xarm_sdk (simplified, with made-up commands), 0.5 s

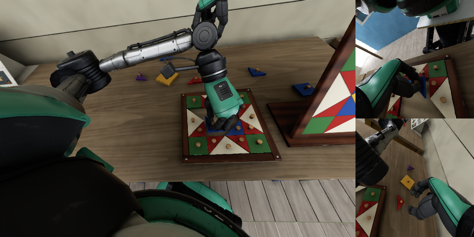R 554 173 203, 0 -1 -100, -10 99 -1, 28, tips 15 25 124, 24 68 125, 6 69 125, -10 40 66, -22 39 60. L 350 58 75, 0 0 -100, 58 82 0, 5, tips 15 -34 124, 24 -54 126, 7 -54 126, -10 -42 58, -22 -41 52. Base. Head 30 48. Camera 158 39 401, 41 33 -85, 48 -87 -11
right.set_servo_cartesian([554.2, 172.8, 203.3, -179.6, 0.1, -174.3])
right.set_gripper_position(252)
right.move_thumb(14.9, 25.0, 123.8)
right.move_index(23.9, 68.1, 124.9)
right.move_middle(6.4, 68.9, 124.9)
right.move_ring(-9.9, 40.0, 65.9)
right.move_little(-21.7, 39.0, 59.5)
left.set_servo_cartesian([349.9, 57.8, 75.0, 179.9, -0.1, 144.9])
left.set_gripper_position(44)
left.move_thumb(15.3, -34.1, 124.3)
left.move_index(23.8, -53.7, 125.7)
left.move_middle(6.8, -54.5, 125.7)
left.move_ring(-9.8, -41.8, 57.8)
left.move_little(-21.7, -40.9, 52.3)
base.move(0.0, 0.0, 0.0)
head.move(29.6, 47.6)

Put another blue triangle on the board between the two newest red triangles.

right.set_servo_cartesian([553.9, 172.9, 203.4, -179.6, 0.1, -174.3])
right.move_thumb(14.8, 25.2, 123.8)
right.move_index(23.7, 69.1, 124.9)
right.move_middle(6.5, 69.4, 125.0)
right.move_ring(-9.9, 39.9, 65.9)
right.move_little(-21.5, 39.0, 59.6)
left.set_servo_cartesian([350.1, 57.7, 65.9, 181.2, 0.0, 143.2])
left.set_gripper_position(0)
left.move_thumb(14.8, -41.3, 122.3)
left.move_index(22.9, -50.0, 124.8)
left.move_middle(6.4, -50.1, 123.9)
left.move_ring(-9.9, -42.4, 57.3)
left.move_little(-21.4, -41.0, 52.2)
